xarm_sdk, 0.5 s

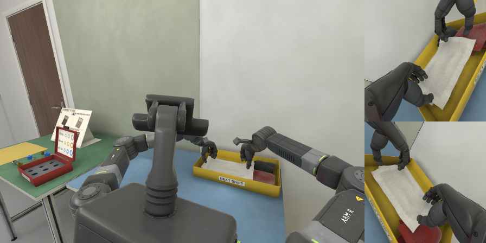R 664 -102 94, 10 6 -99, 89 45 11, 44, tips 15 17 125, 21 77 125, 4 76 126, -12 77 121, -27 79 110. L 664 83 76, 10 -5 -99, -88 47 -11, 44, tips 15 -17 124, 21 -76 126, 4 -77 125, -12 -77 122, -28 -78 109. Base. Camera -133 -176 523, 85 45 -27, 46 -89 -3
right.set_servo_cartesian([664.3, -101.6, 93.9, 173.5, -0.3, 117.0])
right.set_gripper_position(393)
right.move_thumb(14.7, 16.9, 124.8)
right.move_index(20.8, 76.5, 125.4)
right.move_middle(4.1, 76.2, 125.6)
right.move_ring(-12.4, 76.8, 121.4)
right.move_little(-27.3, 79.1, 109.6)
left.set_servo_cartesian([663.6, 83.1, 76.0, -173.6, 0.0, -118.3])
left.set_gripper_position(394)
left.move_thumb(15.1, -17.0, 124.3)
left.move_index(20.8, -76.3, 125.6)
left.move_middle(4.0, -76.6, 125.0)
left.move_ring(-12.4, -76.5, 121.7)
left.move_little(-27.8, -78.3, 109.4)
base.move(0.0, 0.0, 0.0)

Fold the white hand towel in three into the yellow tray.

right.set_servo_cartesian([633.9, -104.6, 138.0, 174.4, 0.0, 116.2])
right.set_gripper_position(390)
right.move_thumb(15.0, 17.4, 124.5)
right.move_index(20.7, 76.7, 125.3)
right.move_middle(4.1, 75.5, 125.5)
right.move_ring(-12.4, 76.9, 121.4)
right.move_little(-27.3, 79.3, 109.6)
left.set_servo_cartesian([633.3, 87.2, 122.1, -174.5, 0.1, -117.3])
left.set_gripper_position(395)
left.move_thumb(15.2, -17.4, 124.1)
left.move_index(20.8, -76.4, 125.4)
left.move_middle(4.0, -76.1, 125.3)
left.move_ring(-13.1, -76.8, 121.6)
left.move_little(-27.3, -77.5, 109.6)
